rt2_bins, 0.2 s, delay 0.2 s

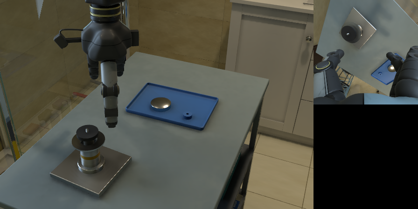R 754 183 992, -5 12 -99, 66 -75 -12, 126, tips 0 -77 176, 30 122 160, 0 73 178, -30 125 156. Camera 289 726 1462, 44 -70 -57, -85 -53 0

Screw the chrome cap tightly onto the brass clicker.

0 128 106 124 126 124 175 87 128 132 127 128 128 128 128 123 128 128 128 128
